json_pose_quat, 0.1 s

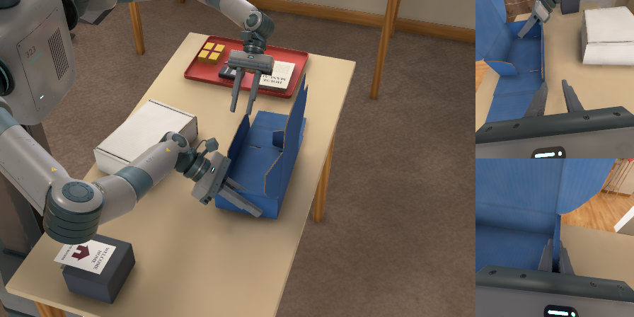R 726 -122 26, 83 1 -55, 1 -100 0, 9. L 579 214 45, 2 -79 -62, -100 -2 -1, 36. Base. Camera 967 -1016 1106, -22 68 -70, 95 30 -1
{"right": {"position": [0.726, -0.122, 0.026], "rotation": [0.003, -0.881, -0.007, -0.473], "gripper": 0.009}, "left": {"position": [0.579, 0.214, 0.045], "rotation": [0.303, 0.642, -0.631, 0.314], "gripper": 0.036}, "base": [0.000, 0.000, 0.000]}

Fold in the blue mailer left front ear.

{"right": {"position": [0.726, -0.122, 0.024], "rotation": [0.002, -0.878, -0.005, -0.478], "gripper": 0.000}, "left": {"position": [0.587, 0.182, 0.042], "rotation": [0.307, 0.640, -0.631, 0.313]}}
